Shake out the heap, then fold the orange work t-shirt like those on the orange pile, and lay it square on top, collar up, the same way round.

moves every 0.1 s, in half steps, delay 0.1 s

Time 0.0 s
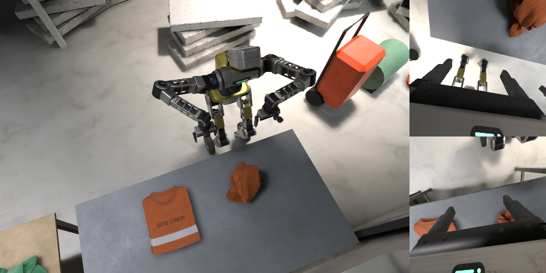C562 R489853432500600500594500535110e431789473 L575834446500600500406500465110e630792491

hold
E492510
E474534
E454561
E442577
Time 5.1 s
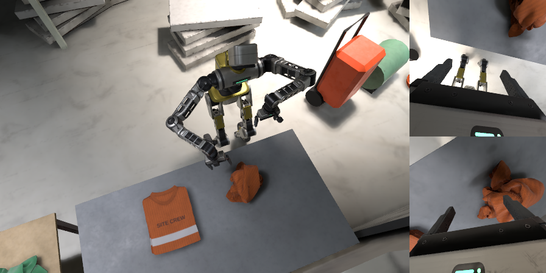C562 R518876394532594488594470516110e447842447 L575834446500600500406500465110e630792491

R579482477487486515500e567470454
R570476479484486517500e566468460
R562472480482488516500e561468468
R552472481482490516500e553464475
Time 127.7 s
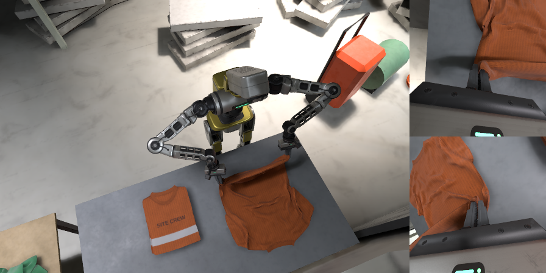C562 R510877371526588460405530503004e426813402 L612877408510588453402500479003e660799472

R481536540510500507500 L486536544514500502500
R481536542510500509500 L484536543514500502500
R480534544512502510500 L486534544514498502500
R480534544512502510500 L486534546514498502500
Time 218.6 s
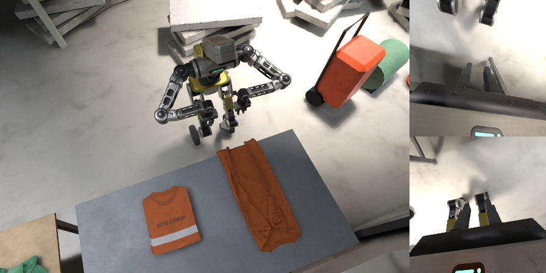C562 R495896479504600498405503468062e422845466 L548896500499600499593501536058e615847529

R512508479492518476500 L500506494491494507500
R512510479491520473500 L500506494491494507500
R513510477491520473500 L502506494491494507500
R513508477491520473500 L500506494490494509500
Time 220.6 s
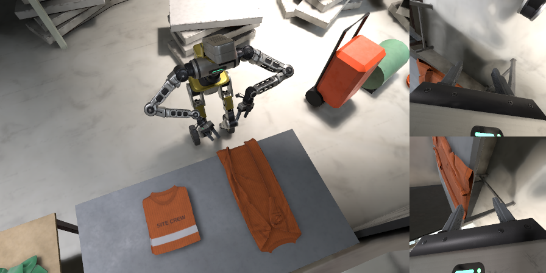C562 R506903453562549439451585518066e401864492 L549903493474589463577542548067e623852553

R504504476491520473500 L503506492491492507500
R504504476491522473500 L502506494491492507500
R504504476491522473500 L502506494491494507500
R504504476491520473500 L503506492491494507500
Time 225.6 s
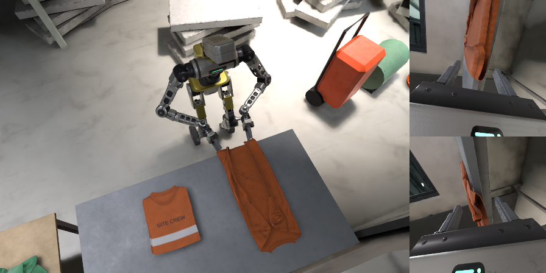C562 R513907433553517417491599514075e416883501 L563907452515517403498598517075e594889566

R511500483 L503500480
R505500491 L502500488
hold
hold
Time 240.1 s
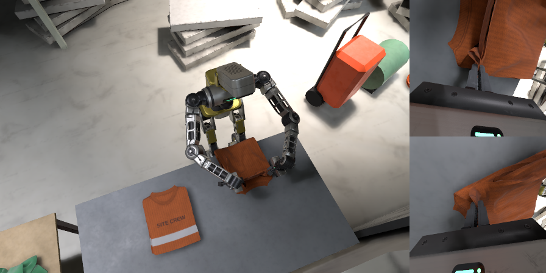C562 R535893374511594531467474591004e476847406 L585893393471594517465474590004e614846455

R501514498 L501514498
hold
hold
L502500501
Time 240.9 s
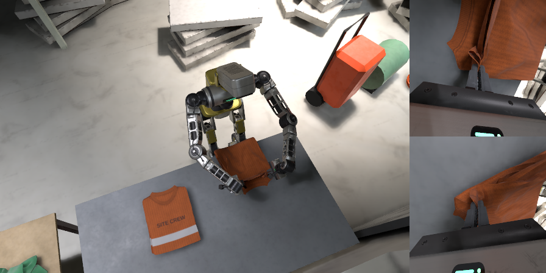C562 R535896374510594534467471590004e478847406 L585896393471594519465471589004e612847454

R499500502502500501500
hold
hold
hold
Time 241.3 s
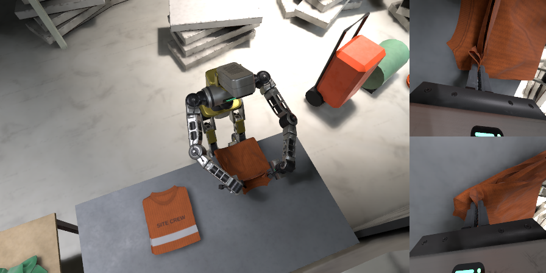C562 R535896374510593534467470590004e478847406 L585896393470594519465471589004e612847454

hold
R501502496 L501500498502502501500
R503502492 L503502492
R504506489502500501500 L503506486503500499500
R506508485 L504510484504500500500
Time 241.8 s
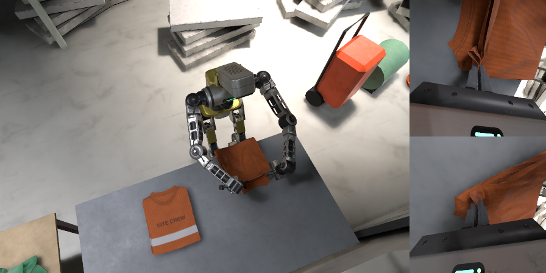C562 R535897373509593535467470590004e481846406 L586897391471593520466470589004e610846452

R506510485501500503500 L506510485
R505512487501500503500 L505512487502500501500
R504514489 L504514489
R504516489502500501500 L503516491502500501500
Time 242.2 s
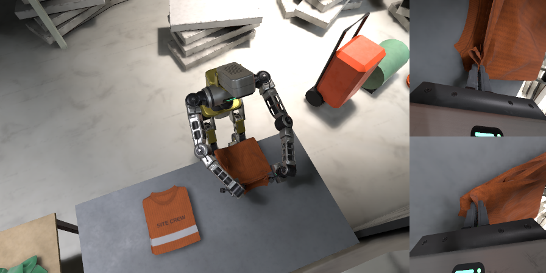C562 R537899370508593536468469589004e487845407 L587899388470593522466468588004e603843448

R503514492 L505512493
R501510496 L503508497
L501504498
hold
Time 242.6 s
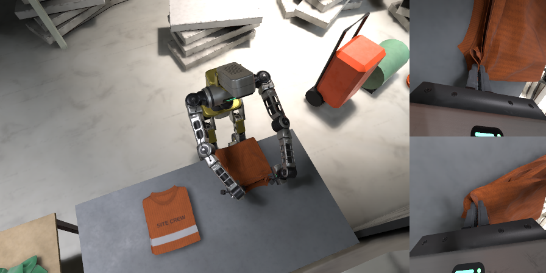C562 R537901369508593537468468589004e491844407 L587901387470593522466467588004e599842447

hold
L500500500502500501500
hold
hold
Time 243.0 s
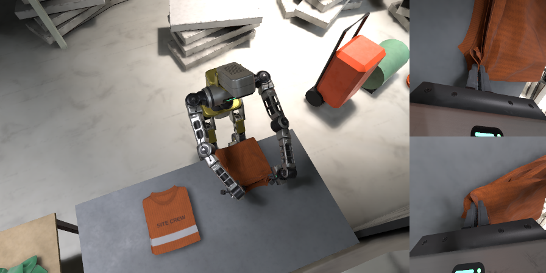C562 R537901368508593536468468589004e491844407 L587901387469592523466467588004e597842446

hold
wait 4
R501502498500500500527 L499502502500500500527
hold
R502500501 L502500501
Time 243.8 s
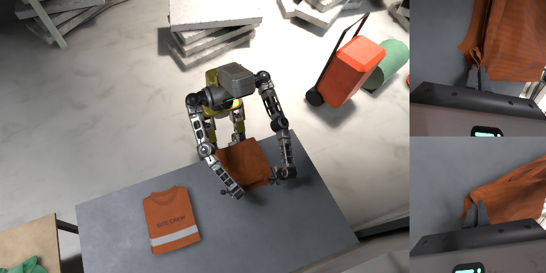C562 R537902368508593537468468589030e492844407 L587901387470592523466467588030e598842446

hold
hold
hold
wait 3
R501498492496500499500 L503498491494500498500
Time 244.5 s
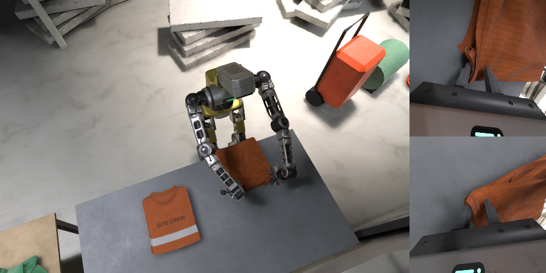C562 R537901368508593536468468589031e492844407 L587901387470592523466467588031e598842446

R502494482489500496500 L507496481487500495500
R507486475481500493500 L511490476479498492500
R509480471476500491500 L512482474476498491500
R509474476476500489500 L510472478476500491500e549498522
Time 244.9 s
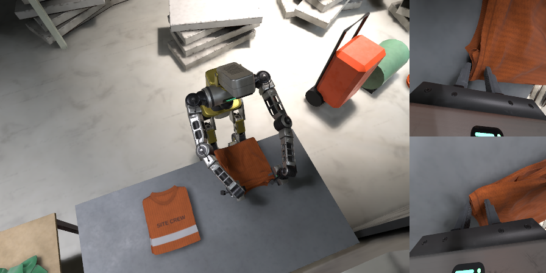C562 R538899363513596524467481592031e486844406 L590899383475596510464481591031e606844449

R506470483480500491500 L506468483479500492500e542492520
R504466489481500493500 L504466489481500495500
R503464492481500493500e457492495 L503466492481500493500
R501464498481500493500 L501464496481500493500
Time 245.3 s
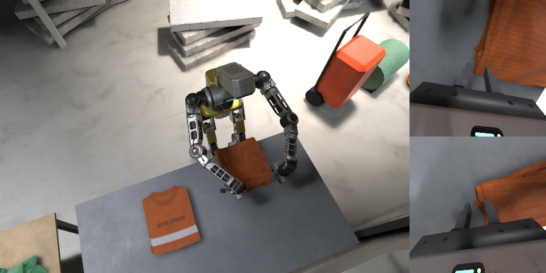C562 R539892361518598511466495594031e479844405 L591893380479598496464496593031e612842453

R499466502481500493500 L499464502481500493500
R498468506484500492500 L498466506483500494500
R497468509483500494500 L497468509483500494500
R495468513485500494500 L495468513485500494500
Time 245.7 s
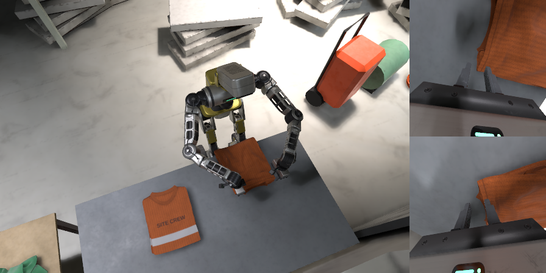C562 R539884362524597496466512593031e468843405 L590884381485597481464513592031e622842459

R494470515485500494500 L494472515487500495500
R495478513489500496500 L495478513489500496500
R497486509492498497500 L497486509492500497500
R498494506 L498494506496500500500
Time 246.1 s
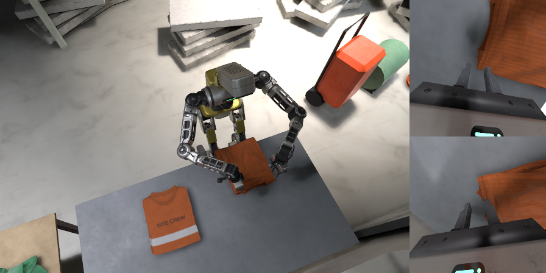C562 R538879365527595487466522592031e461843405 L589879384489595473464522591031e626841463

R499498502 L499498502
hold
hold
B499500500
B492500500
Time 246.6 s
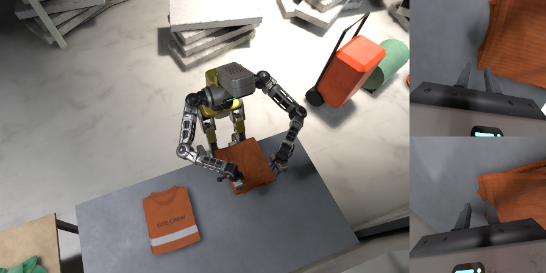C562 R538879365527595487466522591031e461843405 L589879384488595472464522591031e626842463

B481500500
B468500500
B456500500
B447500500
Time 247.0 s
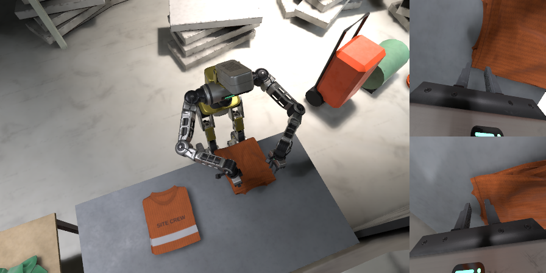C562 R534879374527595487466522592031e457843417 L586879393488595472464522591031e622842475

B442500500
B439500500
B439500499
B442500499
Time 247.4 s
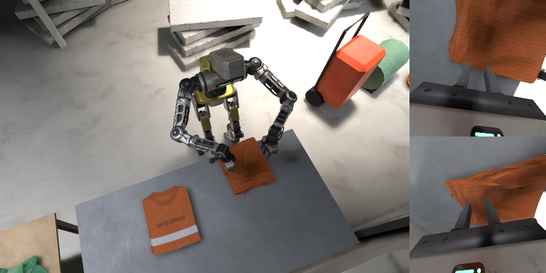C562 R525879399527595487466522591031e447843442 L576879418488595472464522591031e613842500

B449500500
B458500500
B469500500
B481500500
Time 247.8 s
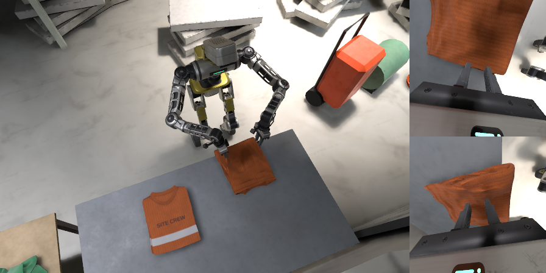C562 R518878419527595487466522591031e441843460 L569879438488595472464523591031e606842518

hold
hold
R496502505492500497540 L498502506492500497540 B500500500
R487502517485500494540 L493502519485500494540
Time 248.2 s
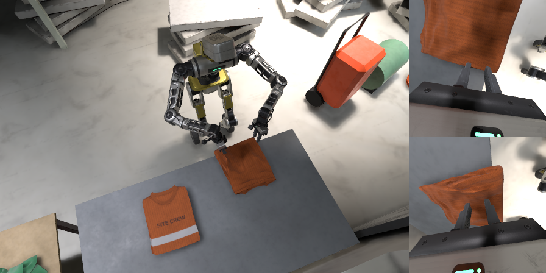C562 R517879421527595487466522592031e440843462 L568879441488595472464522591031e606842520

R481502529476500491540 L488502532477500492540
R479506533470500489526 L487506536471500487529
R479510535468500488500 L486510538469500486500
R479510535469500486500 L484510537468500488500
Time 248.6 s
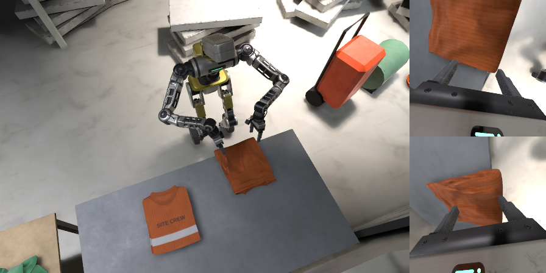C562 R513879427533590471468540586093e428846466 L566880447495590456466540585094e611845527

R480514531469500486500 L486512533468500488500
R483514528468500488500 L488514532468500488500
R486514527468500488500 L490514528468500488500
R488516526468500488500 L490516526469500486500
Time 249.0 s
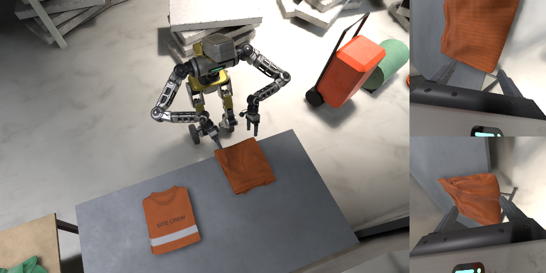C562 R508882435542574448474565572093e413852475 L562882455503574433472565571094e616852539

R489518524468500488500 L491518524469500486500
R490520522466500488500 L492520523466500488500
R492524521466500488500 L492524521466500488500
R493528519466500488500 L493528519466500488500
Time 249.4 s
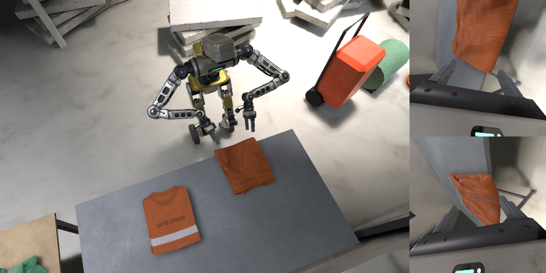C562 R506887440548555431481583553093e407858483 L560887461509555417479583552094e616860546

R492530516466500488500 L494530517466500488500
R493532514466500488500 L494532515467500486500e487536529
R496534511466500488500 L495532513467500486500e485534524
R497534509466500488500 L497534509466500488500
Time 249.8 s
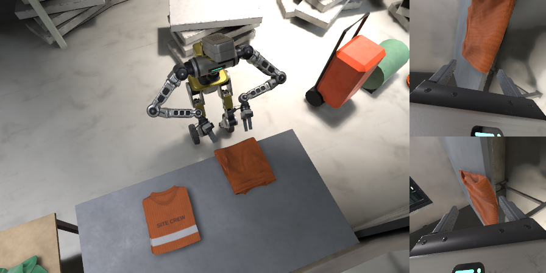C562 R505893443552535422489593534093e405864490 L559893464513535407486593533094e614866552

R497534508466500488500e508538531 L497536508466500488500
R498534506468500488500e514536526 L498536506468500488500
R500530504474500490500e516530521 L499530504474500490500
R500522504481500493500 L497522503481500493500
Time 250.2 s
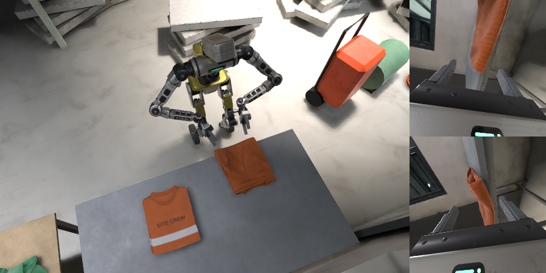C562 R504902445554507416498600508093e407874498 L558902466515507401496600506094e608875556

R499512502489500496500 L499512502491500495500
L500504500
L500500500500500500500
hold
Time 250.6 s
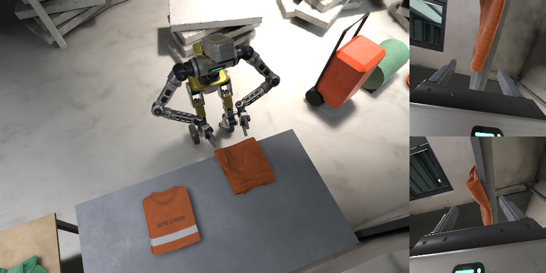C562 R504904446554500416501600501093e408876499 L558904466515500401499600500094e606877556

R501498498 L501498498
R503500491506500502500 L503500491506500502500
R506500483511500504500 L506500483511500504500
R510500474516500508500 L509502476517500506500
